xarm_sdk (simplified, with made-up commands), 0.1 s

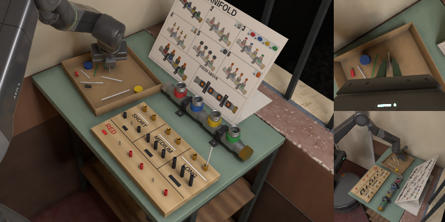R 763 168 19, 33 29 -90, 65 -76 0, 15. Base. Camera -67 -443 855, 63 29 -72, 47 -88 7
arm.set_servo_cartesian([763.3, 168.2, 19.2, 180.0, -25.9, 40.9])
arm.set_gripper_position(114)
base.move(0.0, 0.0, 0.0)

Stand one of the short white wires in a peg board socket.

arm.set_servo_cartesian([763.4, 167.8, 19.1, 180.4, -26.0, 40.7])
arm.set_gripper_position(0)
base.move(0.0, -0.1, 0.0)
